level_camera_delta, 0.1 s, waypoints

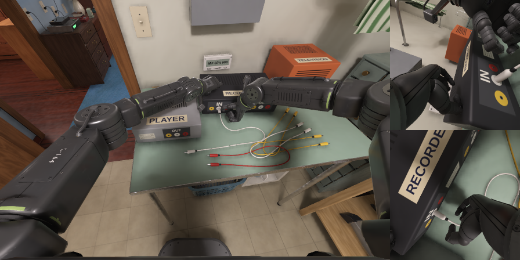R 127 470 493, -79 53 30, 58 81 7, 13, tips 14 21 90, 14 57 92, 5 37 62, -9 35 53, -18 33 49. L 84 424 590, 16 78 60, -83 44 -36, 13, tips 13 -21 88, 14 -57 91, 5 -36 63, -8 -34 56, -18 -33 50. Base. Head 0 50. Camera 528, 0 77 64, 100 0 0

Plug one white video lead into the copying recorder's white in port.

R501497480514475487501t499500500i500500500m500500500r500500500l500500501 L498501502500500498508t507508501i500501500m500499500r500500500l500500500 B500500500 E500500
